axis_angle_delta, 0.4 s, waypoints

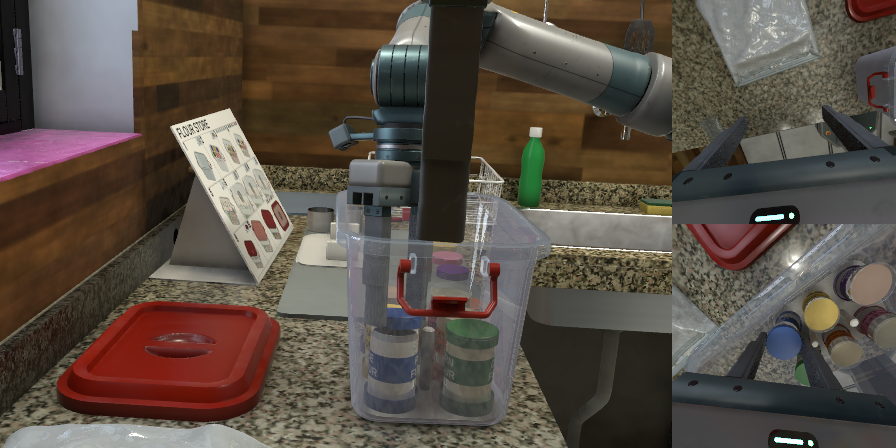R 518 232 115, -2 17 -99, -60 -79 -12, 58. L 481 556 310, 0 0 -100, 0 -100 0, 128. Base. Camera 485 1005 392, 13 -96 -23, -99 -14 4

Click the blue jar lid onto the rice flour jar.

right position: -0.1 0.7 -0.2; rotation: -0.99 -0.13 0.00 4.6; gripper: 4.8
left position: 0.0 0.0 0.0
base: 0.0 0.0 0.0
